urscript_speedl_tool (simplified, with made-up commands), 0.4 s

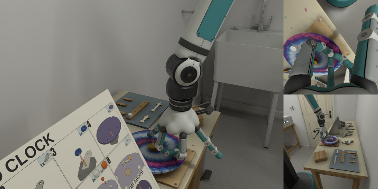R 102 476 608, 0 100 0, -50 0 -87, 14, tips 0 -15 132, 109 -35 133, 9 12 132, -9 13 132, -104 -34 137. Base. Camera 524, 0 43 90, 100 -1 0

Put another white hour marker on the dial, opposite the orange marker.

speedl(in_tool([-0.002, 0.000, 0.021, 0.00, 0.00, 0.00]), a=5)
rq_move(235)
set_thumb([0.000, 0.000, 0.000])
set_index([0.000, 0.000, 0.000])
set_middle([0.000, 0.000, 0.000])
set_ring([0.000, 0.000, 0.000])
set_little([0.000, 0.000, 0.000])
set_base([0.000, 0.000, 0.000])
